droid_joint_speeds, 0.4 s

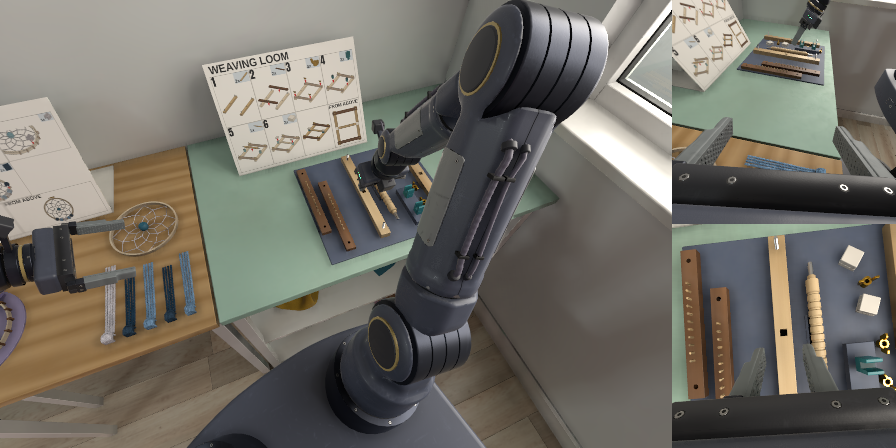R joints 16 17 -19 118 -8 12 -14, 420 -424 90, 40 -10 -91, -26 -97 0, 40. L joints 34 46 33 86 24 68 67, 504 122 186, -8 -91 -41, -100 9 0, 110. Torso joints 482. Base. Head -35 56. Camera 31 -41 703, 46 -32 -83, -57 -82 0

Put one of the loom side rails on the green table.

[0.06, 0.26, 0.03, -0.08, 0.03, -0.17, 0.02, 0.64, 0.00, 0.00, 0.00, 0.00, 0.00, 0.00, 0.00, 0.00, 0.000, 0.000, 0.000, 0.000, 0.00, 0.00]
